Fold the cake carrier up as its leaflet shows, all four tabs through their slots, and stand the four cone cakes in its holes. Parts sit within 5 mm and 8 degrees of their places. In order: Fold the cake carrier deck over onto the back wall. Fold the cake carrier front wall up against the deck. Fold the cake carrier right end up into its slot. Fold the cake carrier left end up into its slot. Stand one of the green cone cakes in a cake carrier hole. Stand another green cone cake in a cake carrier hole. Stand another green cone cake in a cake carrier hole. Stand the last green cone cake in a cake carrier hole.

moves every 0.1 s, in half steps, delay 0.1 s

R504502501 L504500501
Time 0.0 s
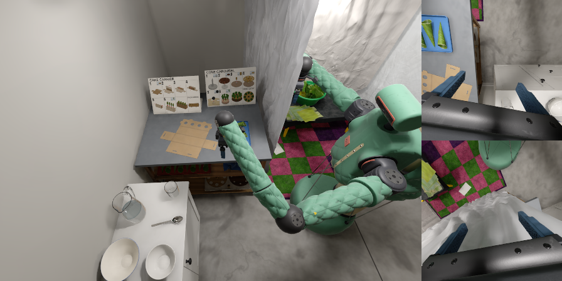C551 R619704491500600501478501402110e670709599 L505711400500600500479500402110e572707314

B499503498
B495510492
B491520483
B487530476
L503498497 B483540469
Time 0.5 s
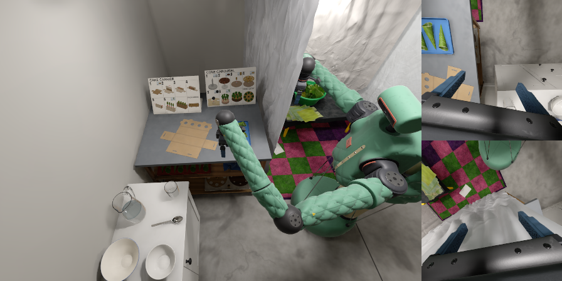C551 R623704489500600501475501403110e675709595 L506711402500600500475500403110e570708312

B480547463
B477554456
B476558453
B476559453
B477559453
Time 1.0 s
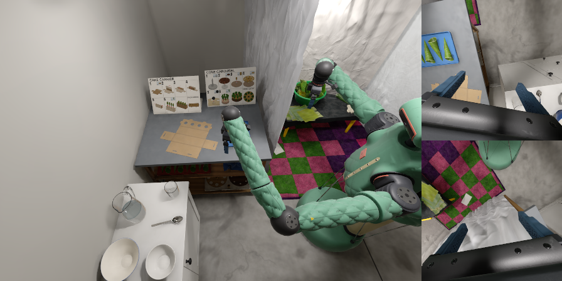C551 R641705476500600500460500408110e701708571 L512711408500600499461499408110e562709307

B478556456
B478553459
B479549462
B483541467
L499504510 B487532474
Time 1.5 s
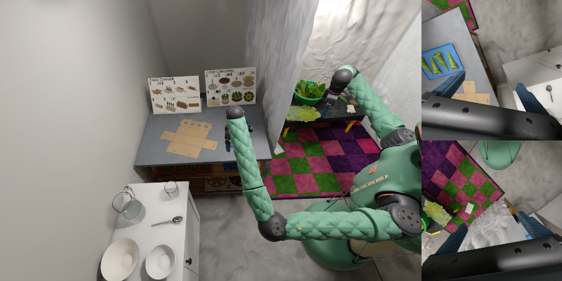C551 R655704455500600501446501416110e728705541 L517710409500600501446500416110e550709300

B490523482
B494514489
hold
B501506500
B502512501
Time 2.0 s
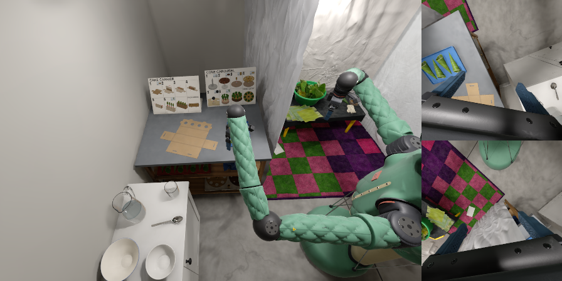C551 R658705450500600501442501419110e738706529 L519711411500600500442500418110e546709300

B503518501
B504523501
B505530501
B506536502
B507542502
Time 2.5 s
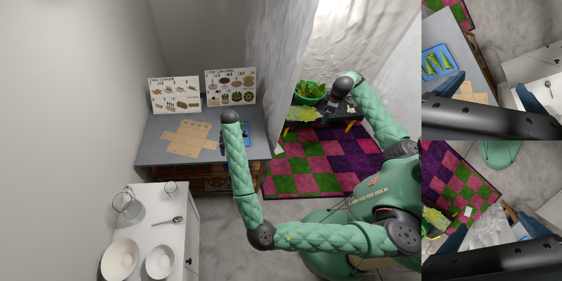C551 R649705441500600501442501418110e729705521 L509711401500600500443500418110e538709290

B507546502
B508551502
B509557502
B509560503
B510563503
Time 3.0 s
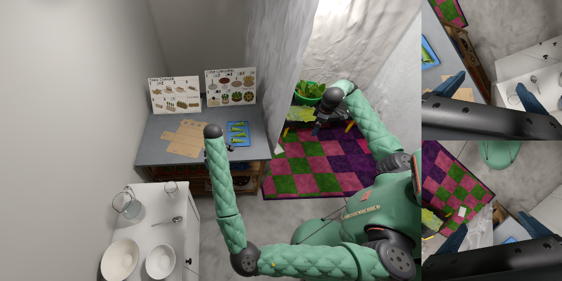C551 R629705420500600501443500418110e709705502 L489711379500600500443500418110e520709270

B510564503
B510566503
B510567502
B511568503
B511569503
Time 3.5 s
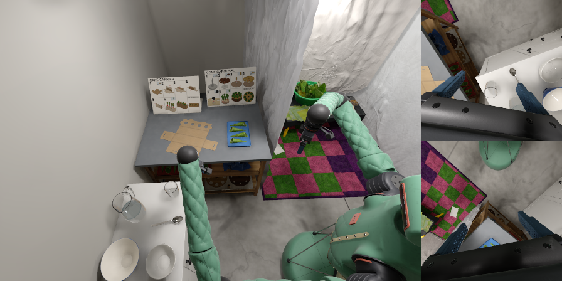C551 R603705393500600501444500417110e683705475 L464711350500600500444500417110e495709242

B510567503
B510565503
B510565502
B510562502
B509559503
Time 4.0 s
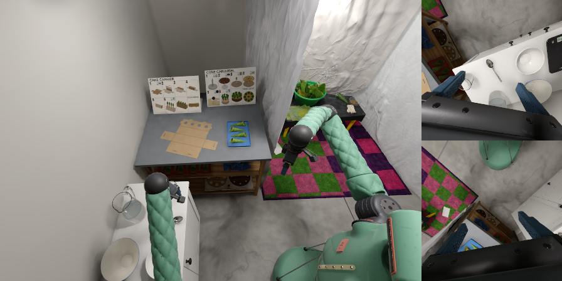C551 R576705365500600501444501417110e656705448 L438711321500600500445500417110e470709213

B508555503
B508551502
B507544502
B506541502
B505535501
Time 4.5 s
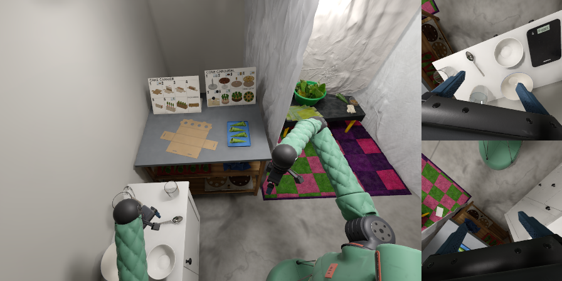C551 R556705343500600501445501416110e634705427 L418711298500600500446500416110e451709190

B505528501
B504522501
B502516501
B501510500
hold
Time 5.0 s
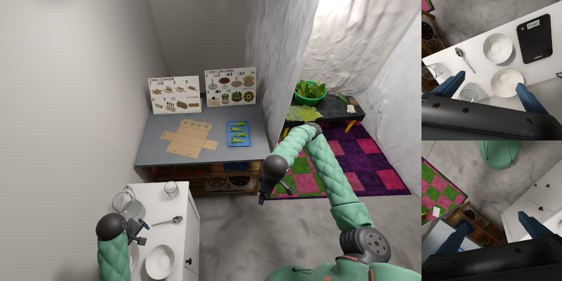C551 R547705333500600501446501416110e624706416 L409712288500600500446500416110e442709178

hold
hold
hold
hold
hold
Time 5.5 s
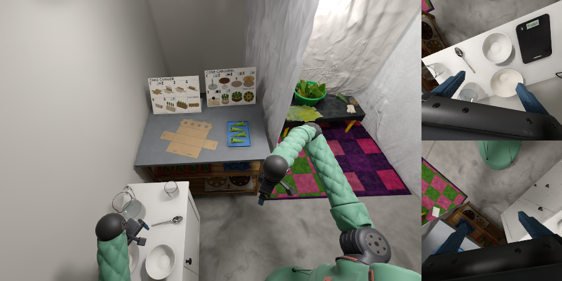C551 R547705333500600501446501416110e623705415 L409711288500600500446500416110e441709177

hold
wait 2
B499496500
B498490500
B498484500
B497479499
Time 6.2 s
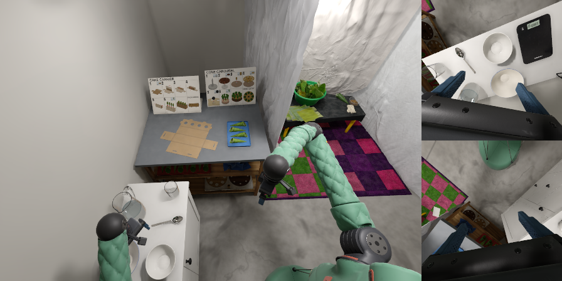C551 R548705334500600501446501416110e625705416 L410712289500600500446500416110e442709179

B495473499
B494467499
B494462498
B493457498
B492453498
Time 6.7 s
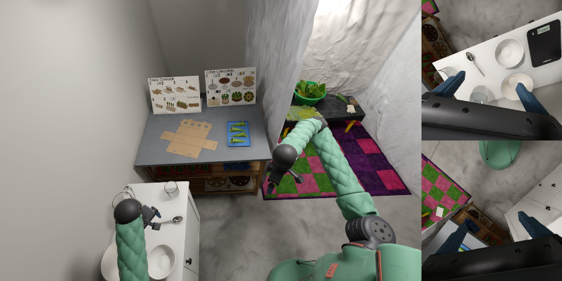C551 R560705347500600501445501416110e637705428 L422711302500600500445500416110e453709192

B491447498
B491445498
B490441498
B489440497
B489436497
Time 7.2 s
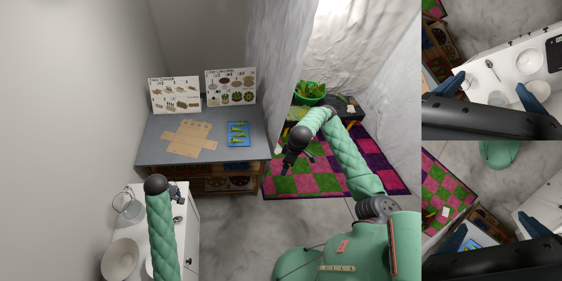C551 R581705369500600501445501417110e658705450 L442711325500600500445500417110e473709214

B490436498
B489434497
B488433497
B489435498
B489434498
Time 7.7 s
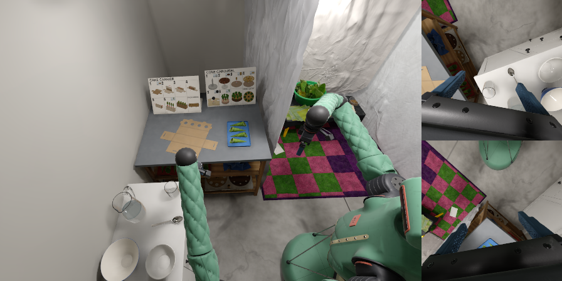C551 R607705396500600501444501417110e684705476 L468711354500600500444500417110e497709242

B489438497
B489438497
B490442498
B491444498
B491447498
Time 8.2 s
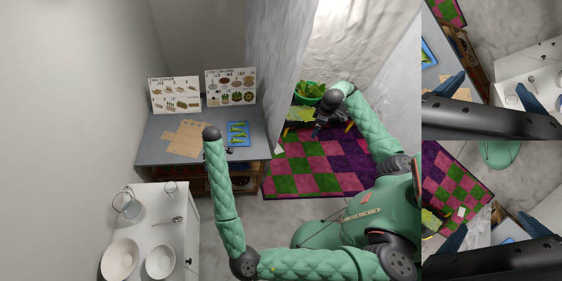C551 R632705422500600501443501418110e710705501 L493711381500600500443500418110e521709269

B492452498
B493455498
B493461498
B494466499
B495472499
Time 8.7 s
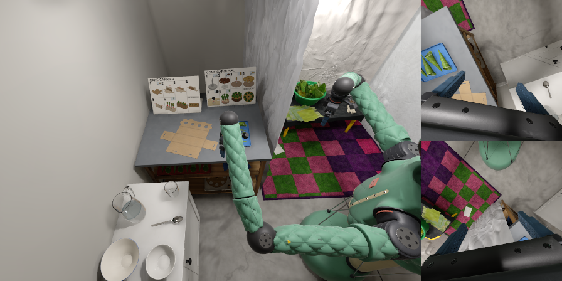C551 R651705442500600501442501418110e730705520 L512711401500600500443500418110e539709289

B496477499
B497482499
B498489500
hold
L500498494 B501502500
